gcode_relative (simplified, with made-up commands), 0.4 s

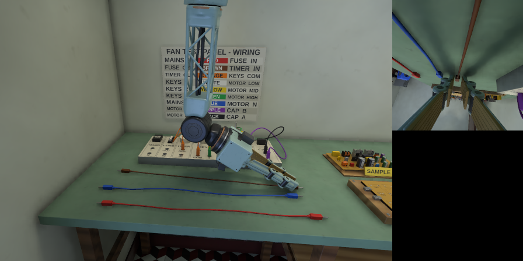R 116 -587 26, -87 8 -49, -9 -100 0, 20. Base. Camera 361 2 416, 8 -93 -36, -100 -8 1

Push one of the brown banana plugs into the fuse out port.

G91 G1 X0.0 Y0.0 Z-1.4 A-0.1 B-0.3 C-0.1 S9.9
